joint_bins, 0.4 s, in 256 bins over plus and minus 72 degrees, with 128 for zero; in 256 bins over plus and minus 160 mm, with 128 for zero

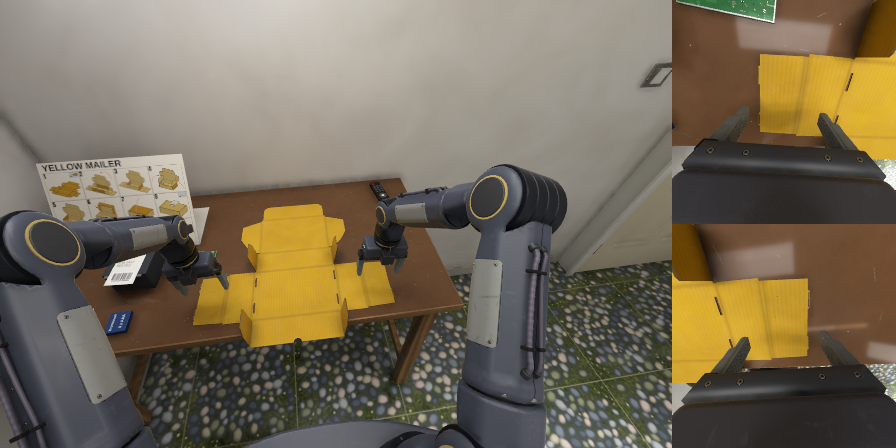R joints 3 50 2 85 -24 47 15, 541 -200 71, 0 7 -100, -1 -100 -7, 100. L joints 10 48 -1 81 -20 49 1, 546 283 71, 0 -7 -100, -1 -100 7, 100. Torso joints 569. Base. Camera 53 -11 765, 70 -10 -71, -13 -99 0

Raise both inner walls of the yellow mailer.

129 137 126 127 127 120 130 233 129 137 127 128 127 119 129 232 128 128 128 128
